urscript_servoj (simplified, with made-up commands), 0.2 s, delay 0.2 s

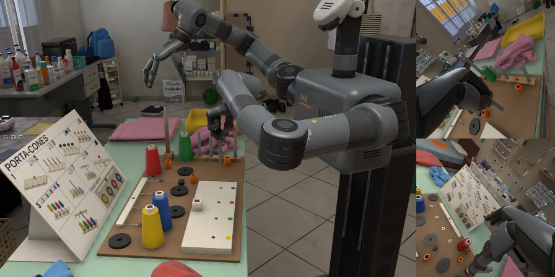R joints 75 105 -44 106 -81 79 -154, 496 -296 342, 0 0 -100, 100 0 0, 96, tips 17 -13 122, 29 106 123, 6 107 125, -18 107 121. L joints 85 28 -62 109 -111 65 -144, 347 -202 165, 3 -7 -100, -43 90 -7, 2, tips 16 -40 123, 25 -59 124, 6 -57 124, -13 -42 57. Torso joints 554. Camera 749 888 623, -29 -88 -37, -95 32 -3
right: servoj([1.3101, 1.8274, -0.7710, 1.8473, -1.4084, 1.3872, -2.6829])
right: rq_move(0)
right: set_thumb([0.017, -0.013, 0.122])
right: set_index([0.029, 0.106, 0.123])
right: set_middle([0.006, 0.107, 0.125])
right: set_ring([-0.018, 0.107, 0.121])
left: servoj([1.4922, 0.4855, -1.0867, 1.8937, -1.9353, 1.1380, -2.5159])
left: rq_move(250)
left: set_thumb([0.016, -0.040, 0.123])
left: set_index([0.025, -0.059, 0.124])
left: set_middle([0.006, -0.057, 0.124])
left: set_ring([-0.013, -0.042, 0.057])
set_torso([0.554])

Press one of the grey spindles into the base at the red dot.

left: servoj([1.3915, 0.7823, -1.0393, 2.0609, -1.9040, 1.1544, -2.4968])
left: rq_move(255)
left: set_thumb([0.018, -0.052, 0.119])
left: set_index([0.024, -0.052, 0.121])
left: set_middle([0.006, -0.051, 0.121])
left: set_ring([-0.013, -0.041, 0.057])
